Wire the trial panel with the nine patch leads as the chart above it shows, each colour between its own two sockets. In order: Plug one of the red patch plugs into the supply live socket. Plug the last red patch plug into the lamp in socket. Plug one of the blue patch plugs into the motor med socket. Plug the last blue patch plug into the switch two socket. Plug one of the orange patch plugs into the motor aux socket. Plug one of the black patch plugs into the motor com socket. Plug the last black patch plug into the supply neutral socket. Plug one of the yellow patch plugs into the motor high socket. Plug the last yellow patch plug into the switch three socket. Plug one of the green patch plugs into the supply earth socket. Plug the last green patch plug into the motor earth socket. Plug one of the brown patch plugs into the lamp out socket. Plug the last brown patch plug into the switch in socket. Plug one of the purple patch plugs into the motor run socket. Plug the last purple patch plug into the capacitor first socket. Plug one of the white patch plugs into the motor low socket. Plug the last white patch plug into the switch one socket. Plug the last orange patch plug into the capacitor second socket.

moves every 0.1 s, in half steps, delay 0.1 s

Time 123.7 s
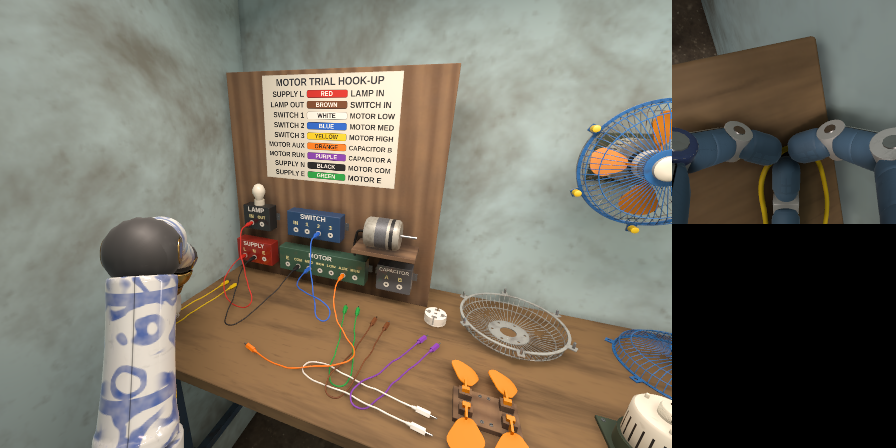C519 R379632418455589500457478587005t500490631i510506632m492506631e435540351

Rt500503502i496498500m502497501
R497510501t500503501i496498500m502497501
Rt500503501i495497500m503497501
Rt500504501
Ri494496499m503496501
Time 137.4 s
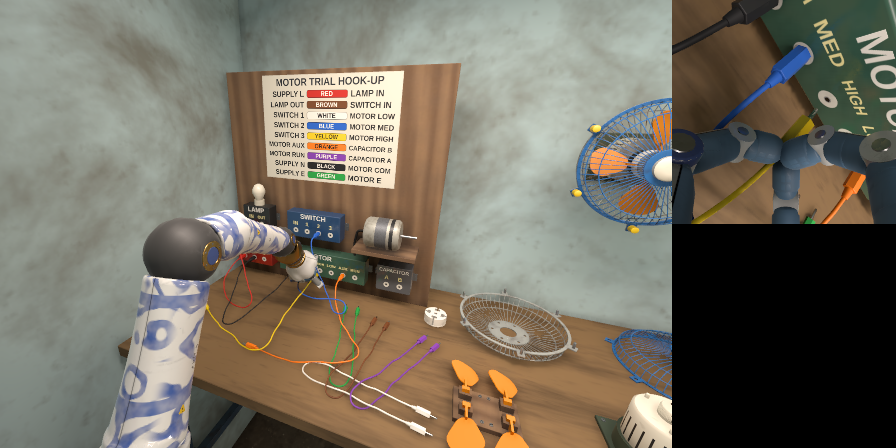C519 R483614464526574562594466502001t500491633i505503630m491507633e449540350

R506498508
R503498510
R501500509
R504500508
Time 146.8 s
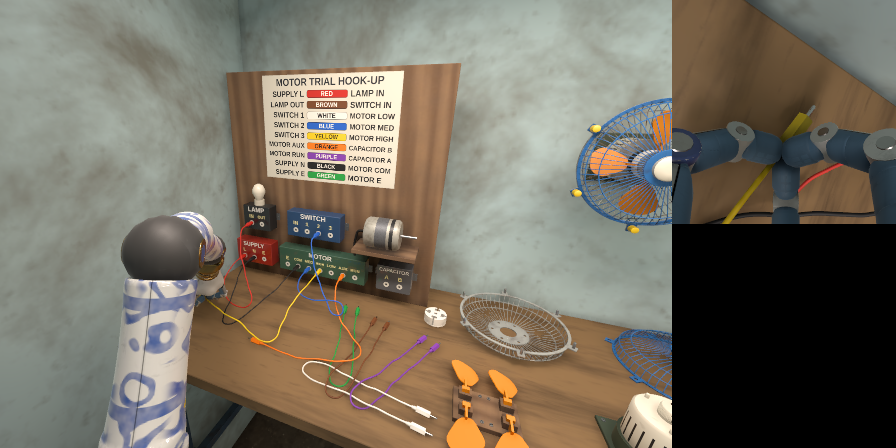C519 R404622446465583544543472586003t500490632i507504630m492506633e446538346

R503452492500504500500t500503499i499500500
R503434484500508500500
R506426477500514500500m503497497
R507414467500520500500t500503498
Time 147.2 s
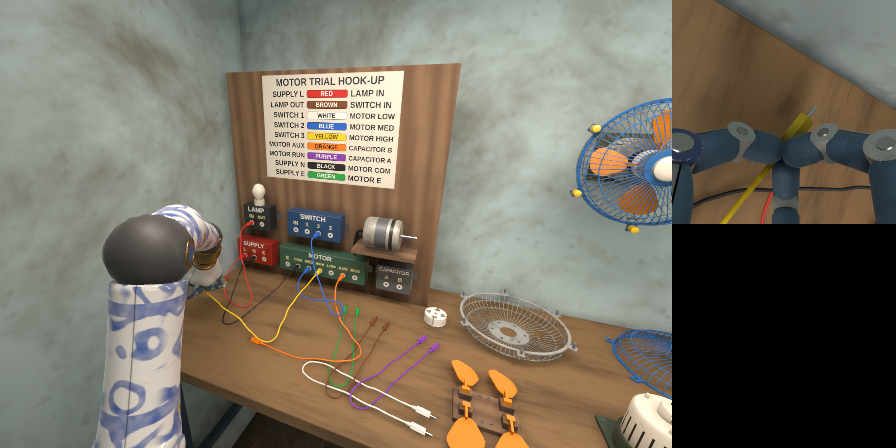C519 R404614445467583545546472584002t500490633i507504631m492506633e444536341

R510408459500524500500t500504498i498499499m504496497
R512404453500526500500t500504497i497498498m505495496
R513402449498530499500t500505497i496498498m506495495
R514404446498532499500t500506496i496497497m507494494
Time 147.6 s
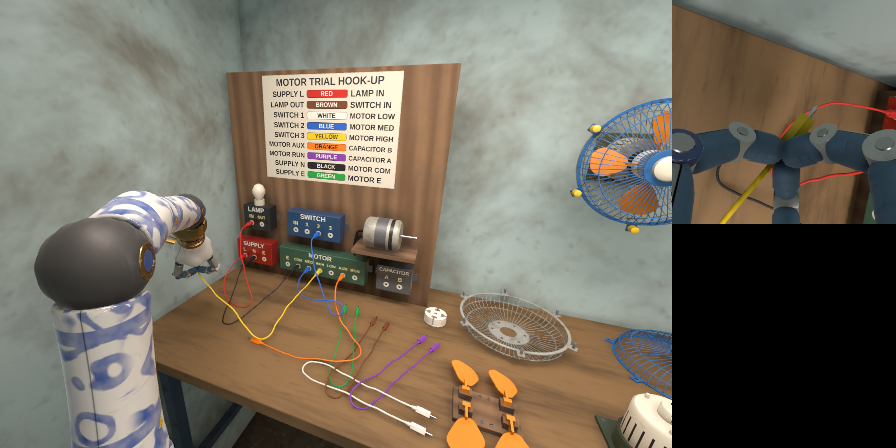C519 R407592435476582551561472574002t500491633i506504630m492506633e441532325

R518404447500532500500i495497497m508494494
R523404446500532500500t500507496
R528404448498532499500
R540408452498532499500m508493493
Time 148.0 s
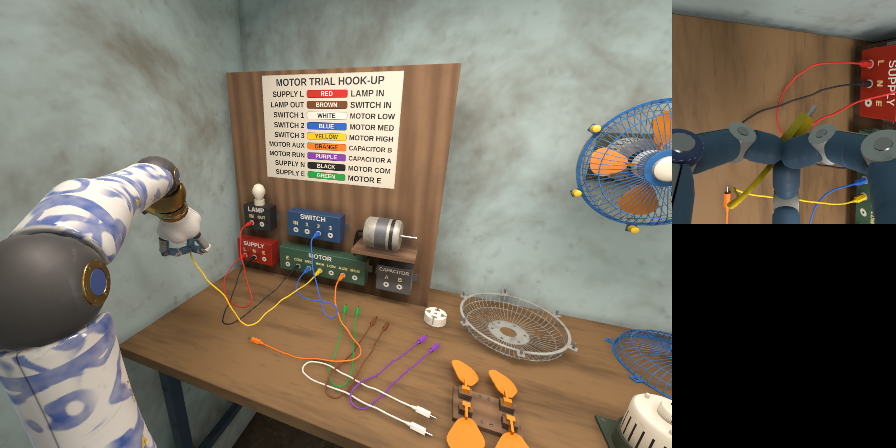C519 R412571424489582555577472558001t500491633i506503630m492507633e438531312

R552416459500530500500i495497496
R573436472500522500500
R593458487498516499500
R603484508500512500500
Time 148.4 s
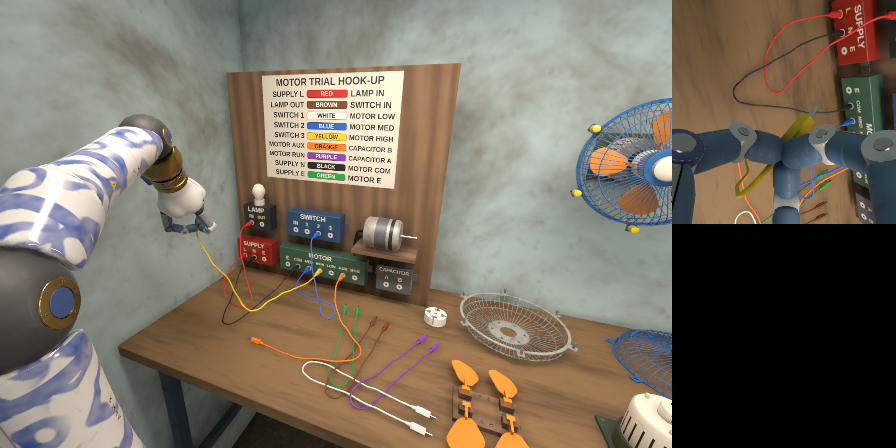C519 R422556417498582557586472543001t500491633i505504630m492507633e437532305

R607504522503510499500
R605520532505512498500t500506496i496497497m507494494
R600530541505516498500i497498498m507494495
R593536544507520498500i496497497m507494494
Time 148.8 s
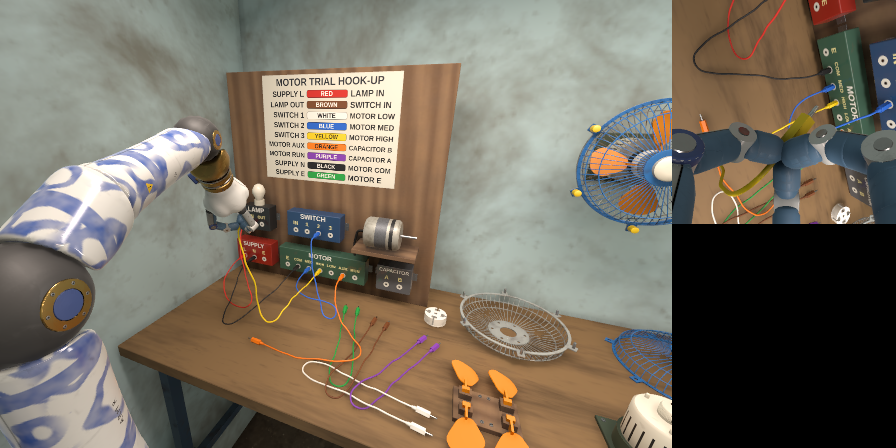C519 R447557422504581558589471534001t500491633i505504630m492507633e438532307

R591540550510522497500i495497496m508493493
R588544553512524496500t500507495
R582546558512526496500
R578548563511524498500
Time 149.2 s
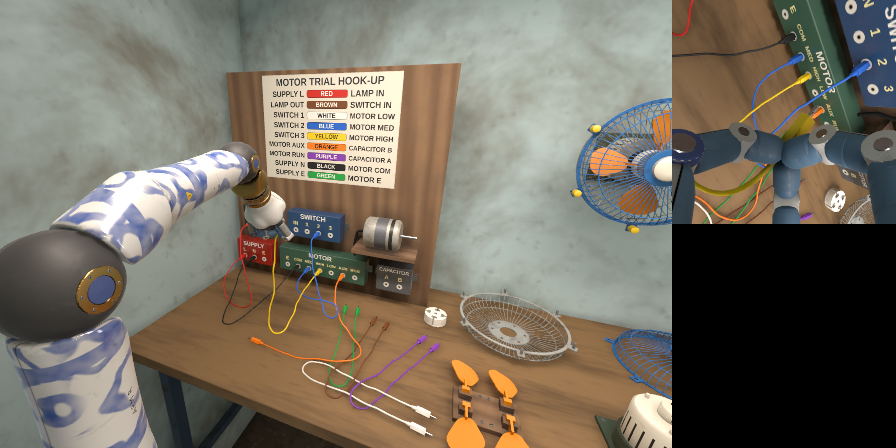C519 R467566432515577562593468517001t500491633i505504630m492507633e441531314

R573546565510522497500
R565544564510520497500
R556538566508516496500
R546534562506510496500
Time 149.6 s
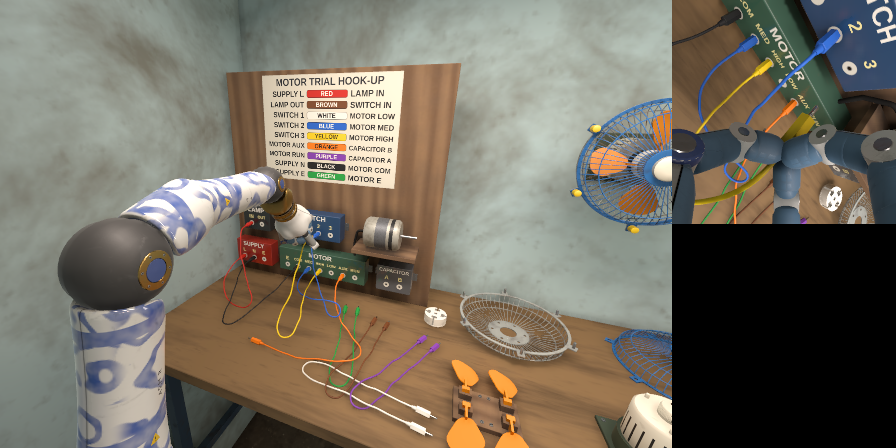C519 R482575446526573563594466500001t500491633i505504630m492507633e446532326

R535528558505506498500
R525522551504504499500
R517518542503502499500
R509508524t500506496i496497497m507494494
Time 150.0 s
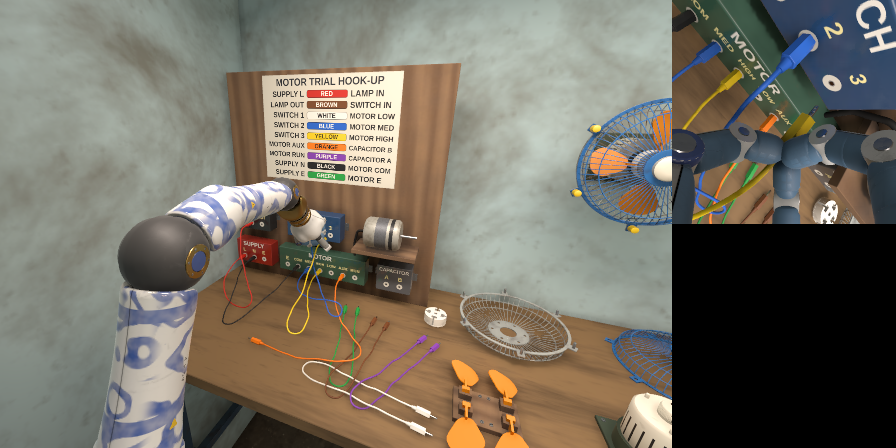C519 R490581458529572563594466495001t500491633i505504630m492507633e451535338

Rt500505497i497498498m506494495
hold
R500500500
hold
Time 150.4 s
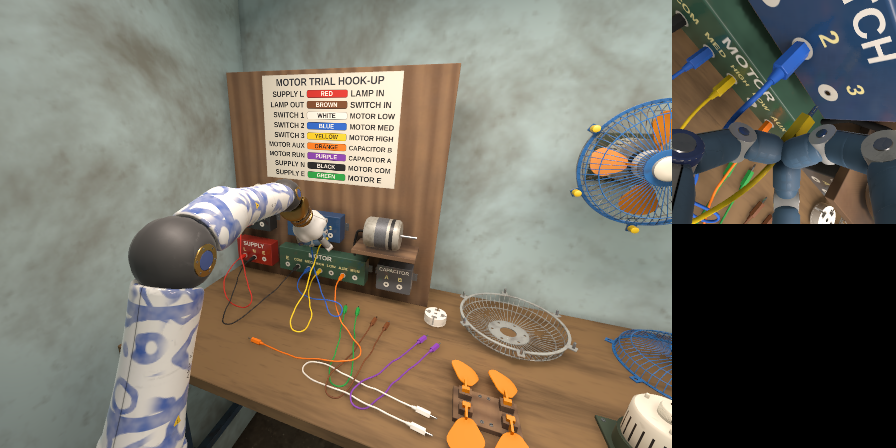C519 R490582460530571563594465495001t500491633i505504630m492507633e452536341

hold
hold
hold
hold
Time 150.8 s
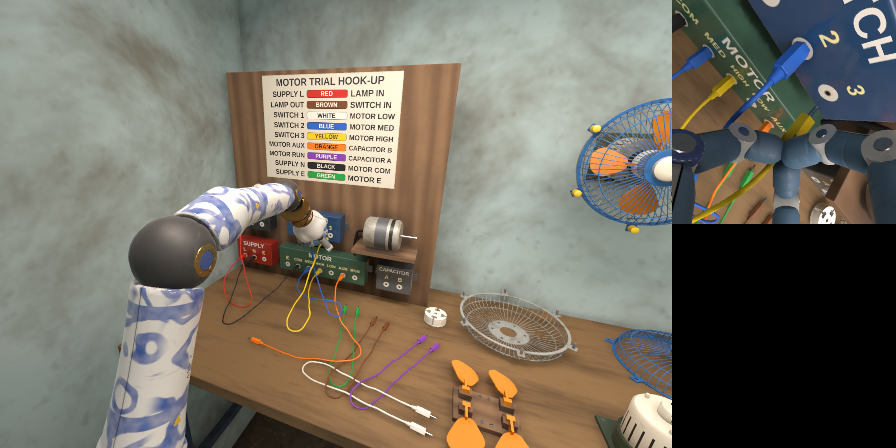C519 R490582460530571564594465495001t500491633i505504630m492507633e452536341

hold
hold
hold
R501498504497500501500
R502496507495500502500
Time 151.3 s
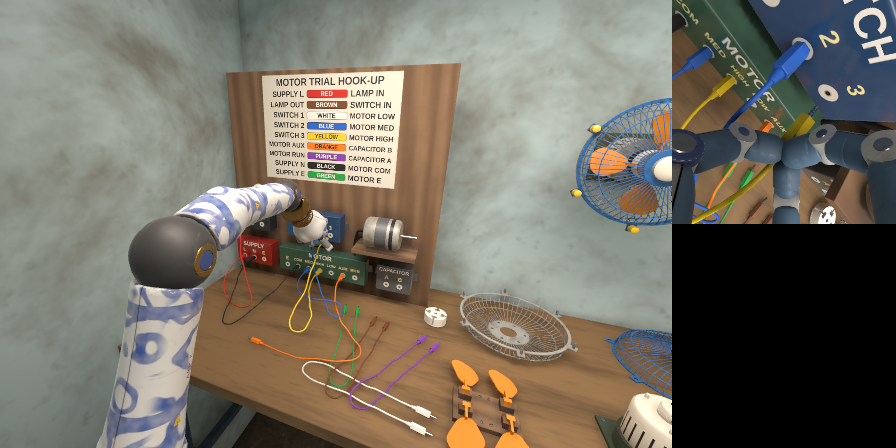C519 R490582460530571564594465495001t500491633i505504630m492507633e452536341

R503496510495500502500
R503496510496500501500
R503498510
R504498508
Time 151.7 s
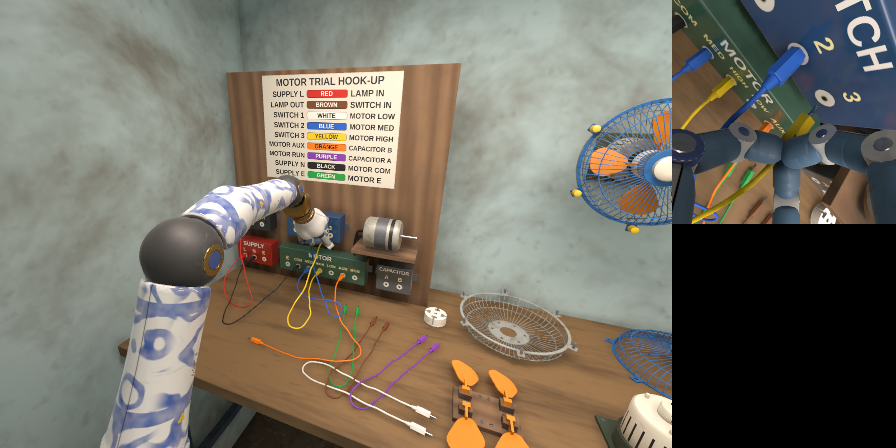C519 R491581462529574561594466496001t500491633i505504630m492507633e453538344

R506498508
R505500510
R503500510
R503498510
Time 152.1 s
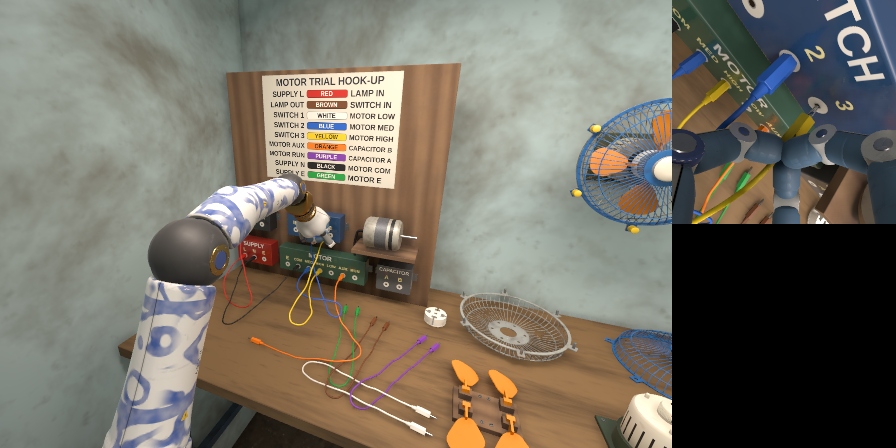C519 R492581464529574561594466497001t500491633i505504630m492507633e454539346

R504500508
R504502508t500506496i496497497m507494494
Ri495497497m508494494
R502500505t500507495i495497496m509494493
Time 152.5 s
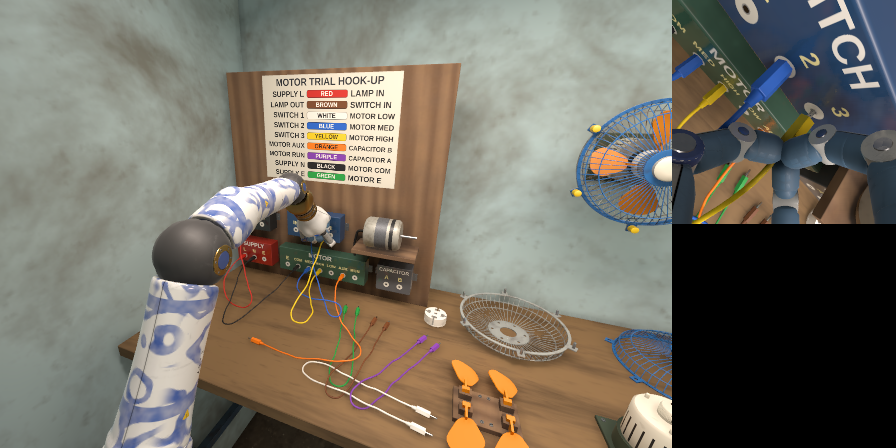C519 R492581465529574561594466497001t500491633i505503630m492506633e454540347

hold
hold
hold
hold
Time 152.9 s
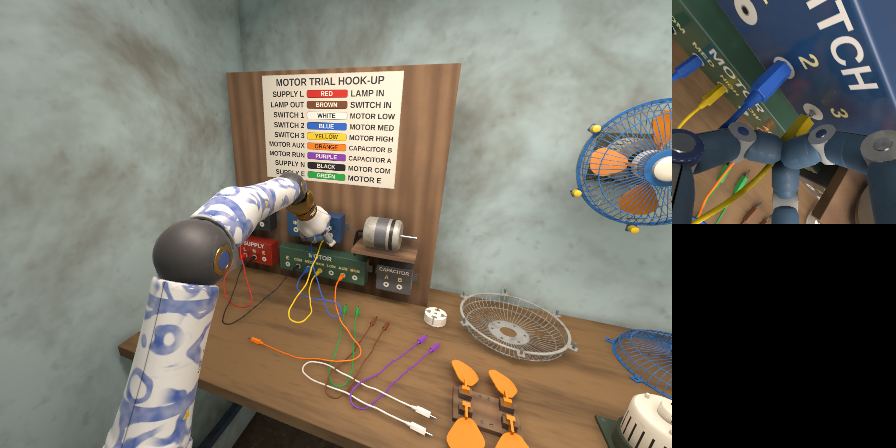C519 R492581465529574561594466497001t500491633i505503630m492506633e454540348

hold
hold
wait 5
R505502504503500499500t500513491i488493491m516490486
R504502506t500519484i481488480m523485475
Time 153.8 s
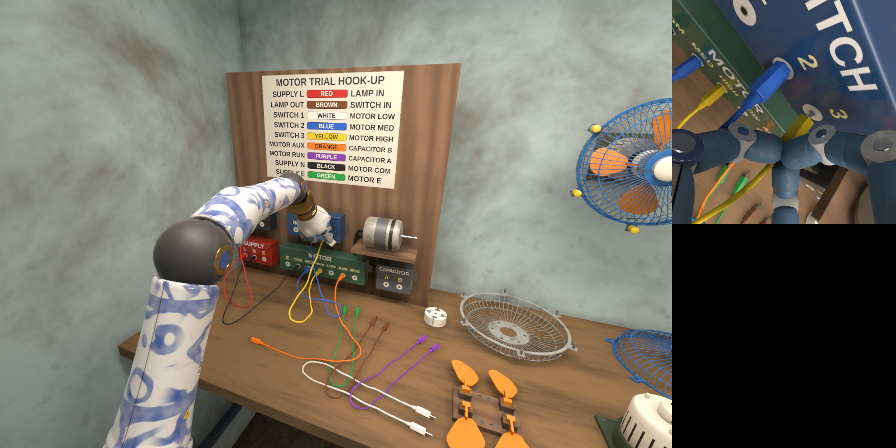C519 R492581465529574561594466497001t500491633i505503630m492506633e454540348

R504500506503500499500t500522480i477487475m527483469
R506500508503500499500
R505500510i478487476
R506502513
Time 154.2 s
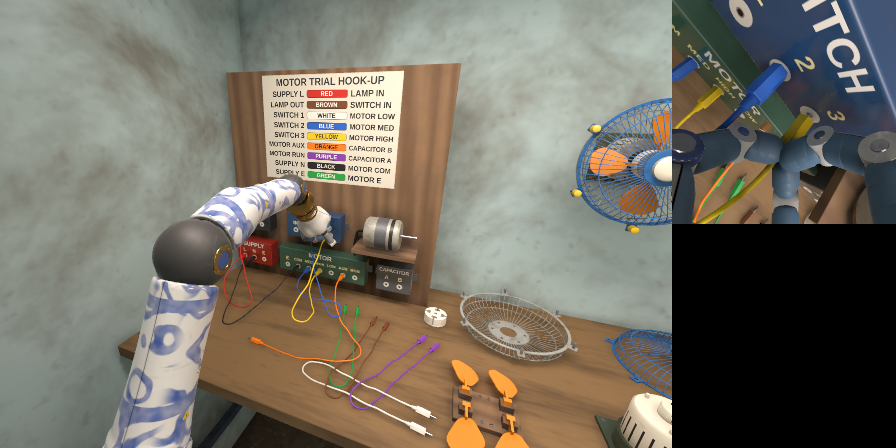C519 R493581466529573562594465496000t500491633i504503629m492506633e454540348

R507502515
R509502516
R509502518
R507502515
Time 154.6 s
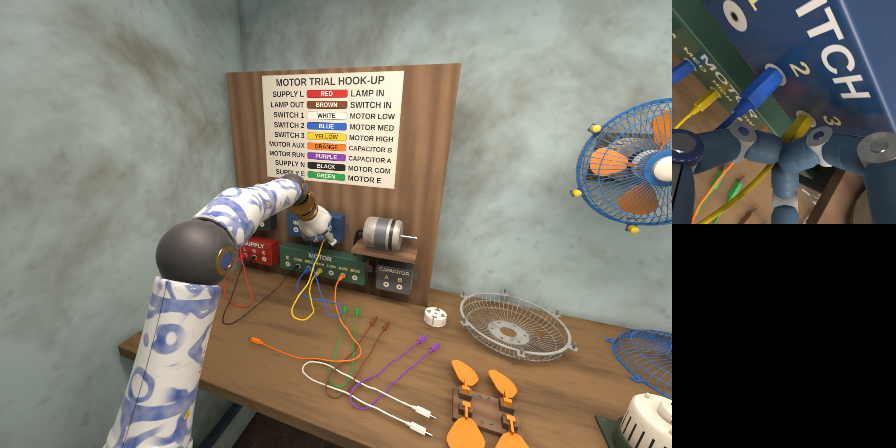C519 R493581467529573562594465496000t500491633i503503629m491506633e455540349

R507502517
hold
hold
hold
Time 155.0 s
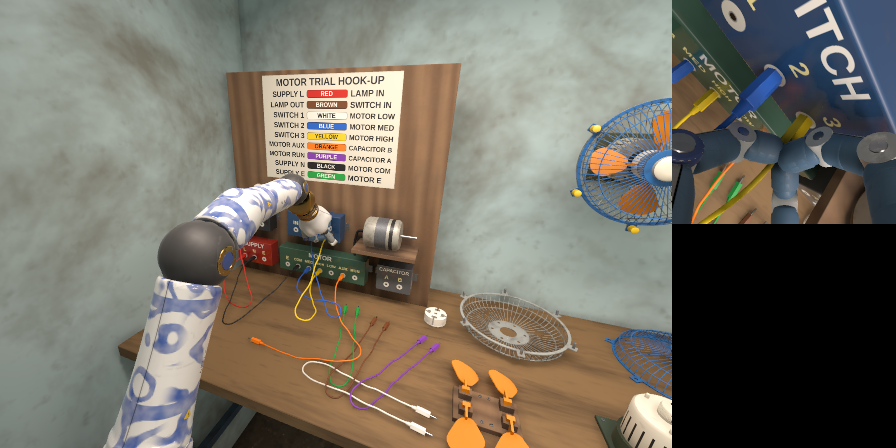C519 R493581467529573562594465497000t500491633i503503629m491506633e455541350

hold
hold
R505502510
R503502503t500516486i485491485m522487478
R501502503t500504495i499498497m508495492
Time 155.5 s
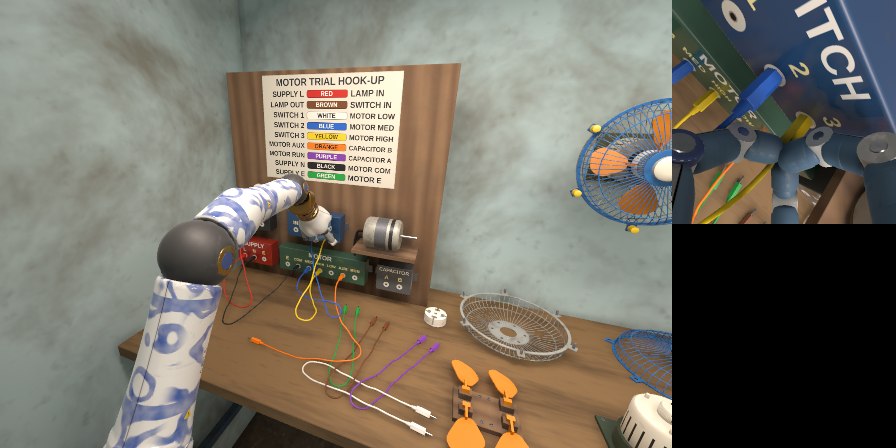C519 R493581467529573562594465497000t500491633i503503629m491506633e455540349

R502502501t500495499i509504503m497501499
R500500500t500493499i510505503m495502499
R499496496t500493501m494502500
R494486479t500494502i506503503
